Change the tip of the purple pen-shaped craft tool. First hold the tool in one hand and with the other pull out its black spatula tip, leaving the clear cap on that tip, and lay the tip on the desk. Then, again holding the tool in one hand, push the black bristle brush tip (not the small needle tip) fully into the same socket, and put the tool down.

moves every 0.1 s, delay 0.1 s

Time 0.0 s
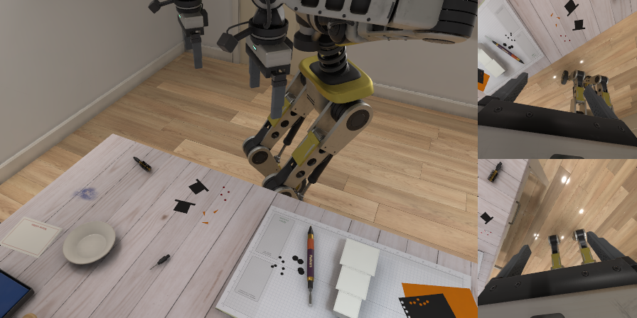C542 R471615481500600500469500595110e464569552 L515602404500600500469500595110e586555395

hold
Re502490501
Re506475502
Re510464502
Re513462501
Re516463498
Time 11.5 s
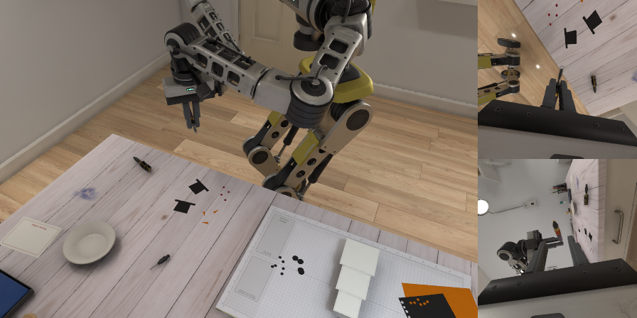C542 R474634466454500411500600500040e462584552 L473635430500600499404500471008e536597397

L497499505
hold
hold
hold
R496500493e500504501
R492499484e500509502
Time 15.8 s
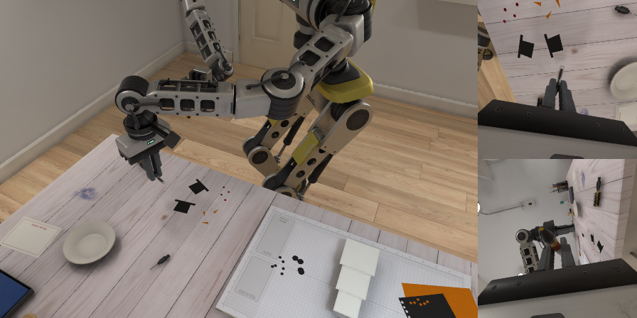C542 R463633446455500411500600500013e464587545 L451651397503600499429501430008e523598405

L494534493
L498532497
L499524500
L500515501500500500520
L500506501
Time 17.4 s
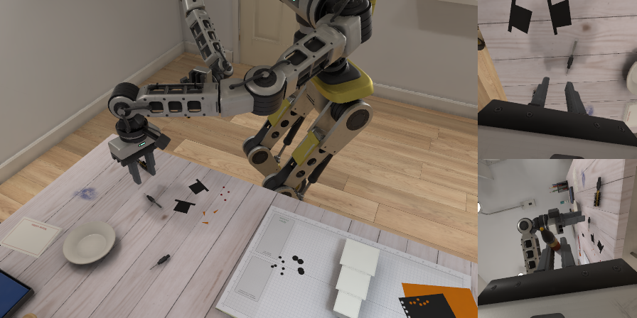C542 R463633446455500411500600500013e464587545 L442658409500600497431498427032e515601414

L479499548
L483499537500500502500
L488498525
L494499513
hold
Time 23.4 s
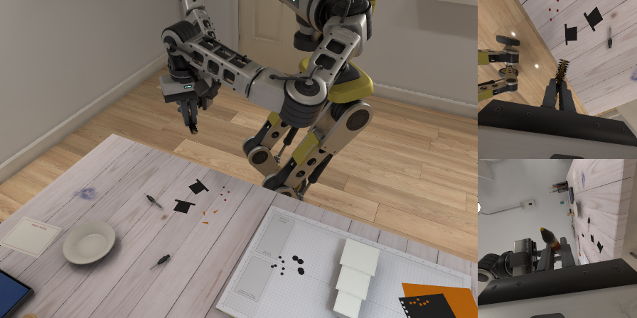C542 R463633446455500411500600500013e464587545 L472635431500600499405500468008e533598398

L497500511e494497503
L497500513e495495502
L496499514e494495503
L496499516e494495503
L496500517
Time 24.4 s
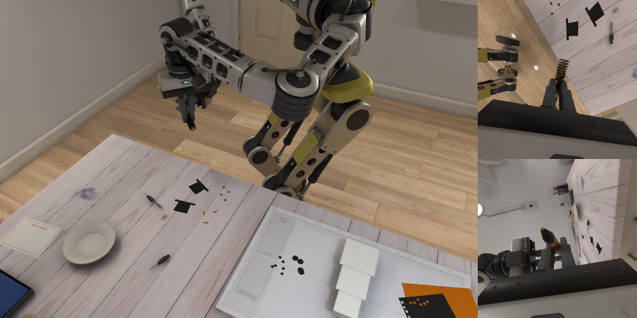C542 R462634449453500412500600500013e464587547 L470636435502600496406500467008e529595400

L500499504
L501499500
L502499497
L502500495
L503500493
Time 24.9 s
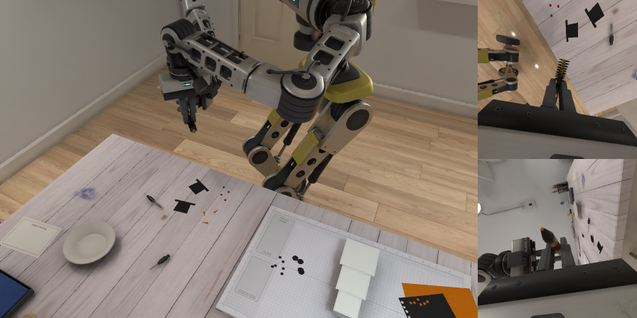C542 R463633446454500411500600500013e464587545 L471635433501600499405500468008e531595399

L502500494
hold
L500501499
L499501501
hold
hold
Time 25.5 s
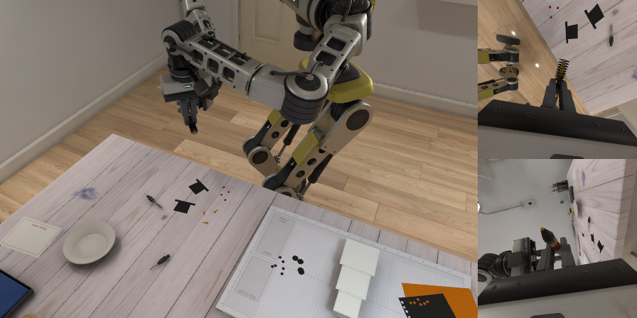C542 R464633445455500411500600500013e465587545 L471635432500600500405500469008e533595398

hold
R500500500500500500527
hold
L500500500
hold
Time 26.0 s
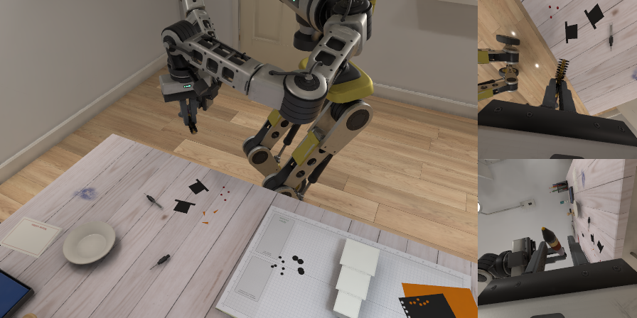C542 R463633446455500411500600500040e464587545 L471636432500600499405500468008e533595398

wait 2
R505500510
R511500522 L500500499
R517500534e494509527 L503500491
R521500540e494511532 L507500481
R519500536 L513501468500501500500
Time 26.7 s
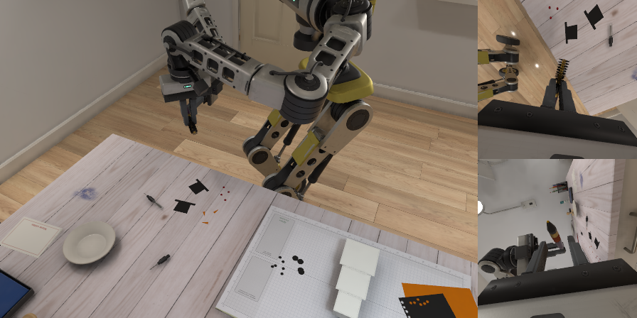C542 R468633454455500411500600500040e463588551 L472635431500600499405500468008e533595397

R514500526 L520502458500503500500
R507501513 L527504453500505500500
R502500504 L531505453499506500500
L533506452499507500500
L534506452500507500500
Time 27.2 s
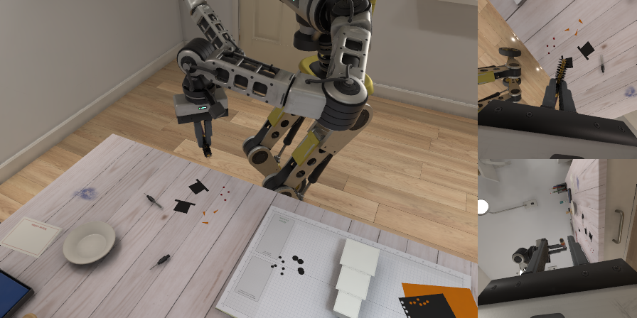C542 R474633466455500411500600500040e462590559 L483637410500600499403500475008e552594390

L534505452500507499500
L534505452499507499500
R500500500 L533506453499508500500
L533506453499508500500
L533506452500507500500
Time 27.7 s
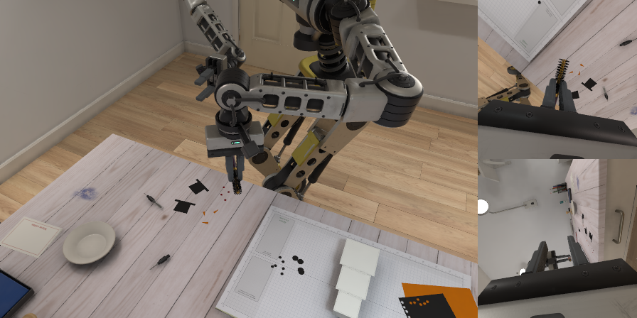C542 R474633466455500411500600500040e462590559 L501640384500600498401500488008e573590387

L534505452500507500500
L534505452499508500500
L533506453499508500500
L533506453499508499500
L533506453499507499500
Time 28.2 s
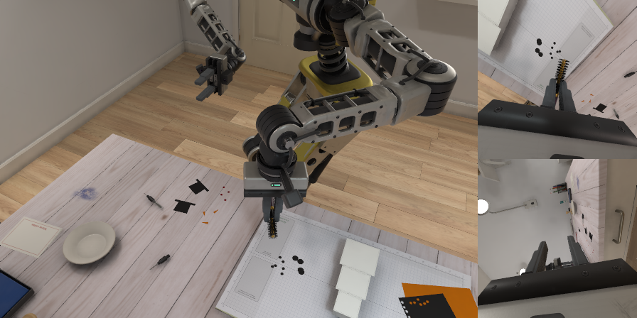C542 R474633466455500411500600500040e462590559 L519643359499600498400500502008e586585389

L532510455499507500500
L529515460499507500500
L520525472
L511532484500503500500
L504535493
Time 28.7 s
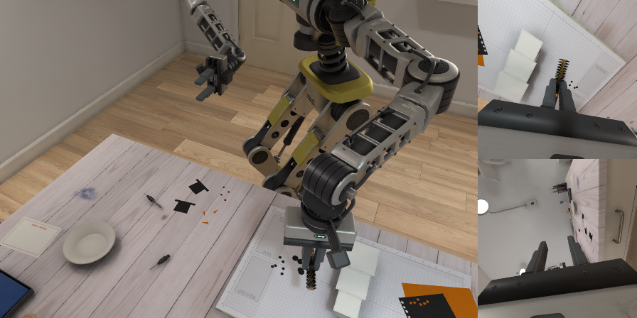C542 R474633466455500411500600500040e462590559 L535651337500600497401500513008e586585389

L501533498
L500526500
L500517501500500500520
L500507500
hold
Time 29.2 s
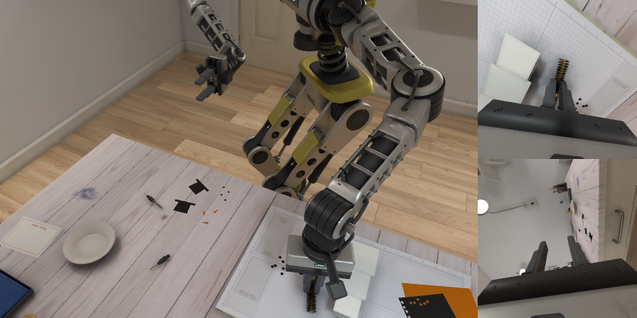C542 R474633466455500411500600500040e462590559 L536666335499600497401500514016e583589389

L499500501
hold
L500500500
hold
hold
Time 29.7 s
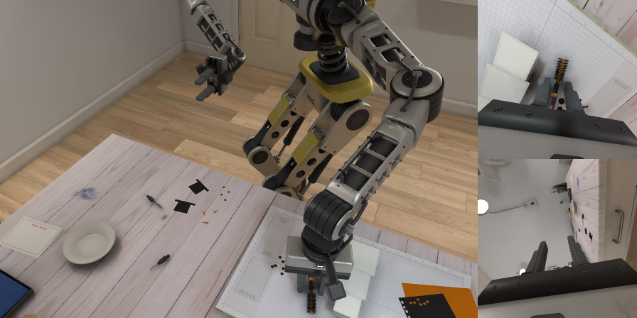C542 R474633466455500411500600500040e462590559 L536666336499600497401500514028e583590389

hold
L500491500
L500481500
L500469500
L500460500
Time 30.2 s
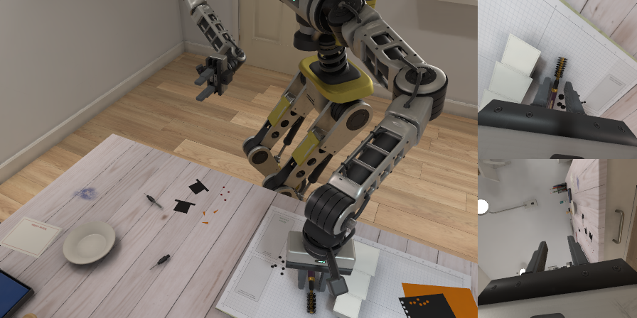C542 R474633466455500411500600500040e462590559 L536661336499600497401500514028e584588389

L500456500
L500458500
L500467500
L500477500
L500488500
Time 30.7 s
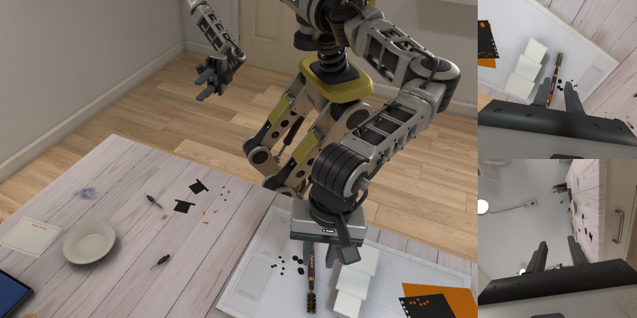C542 R474633466455500411500600500040e462590559 L536640336499600497401500514028e587584389

hold
hold
L500501500
hold
hold
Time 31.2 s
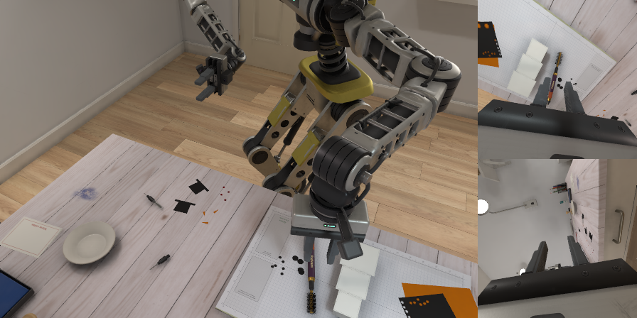C542 R474633466455500411500600500040e462590559 L536638336499600497401500514028e587584389

hold
hold
hold
hold
hold
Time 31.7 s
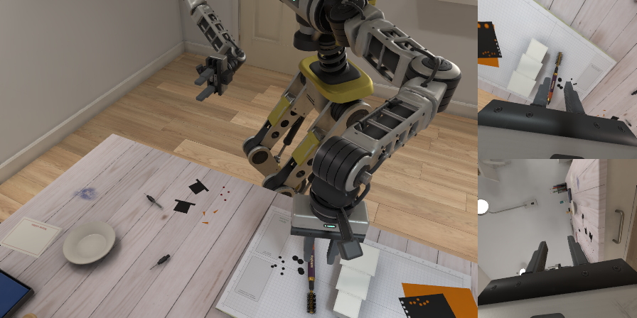C542 R474633466455500411500600500040e462590559 L536639336499600497401500514028e587584389

done
